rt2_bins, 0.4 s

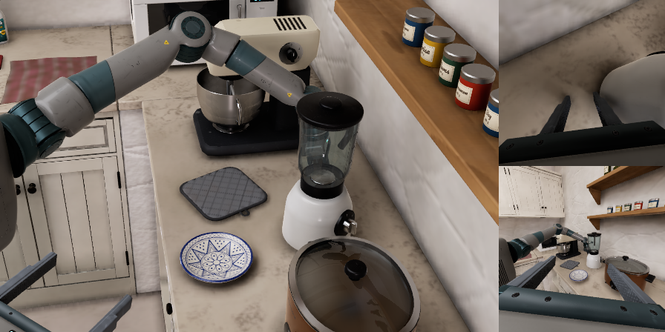R 537 -68 383, -13 99 -11, 98 11 -18, 128. L 540 760 31, 32 -5 -95, 37 -91 17, 56. Camera 1135 -561 1129, -44 69 -58, 83 55 2

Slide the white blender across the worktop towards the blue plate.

0 128 128 128 128 128 128 0 138 133 129 136 103 105 143
